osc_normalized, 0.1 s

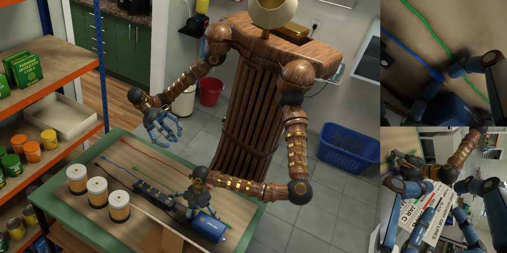R 562 -32 355, -5 93 -35, 69 29 66, 56, tips 0 -37 179, 38 0 179, 0 38 179, -38 0 179. L 569 175 14, 0 0 -100, -96 -29 0, 26, tips 0 23 161, 146 0 158, 0 -23 163, -144 0 159. Base. Camera 1340 731 1364, -58 -50 -65, -71 69 11

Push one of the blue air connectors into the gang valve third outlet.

[0.000, 0.000, 0.000, 0.000, 0.000, 0.000, 0.43, 0.000, 0.000, 0.000, 0.000, 0.000, 0.000, 0.000, 0.000, 0.000, 0.000, 0.000, 0.000, 0.003, -0.002, -0.004, 0.000, 0.000, 0.000, 0.76, 0.000, 0.000, 0.000, 0.000, 0.000, 0.000, 0.000, 0.006, 0.000, 0.000, 0.000, 0.000, 0.000, 0.000, 0.000]
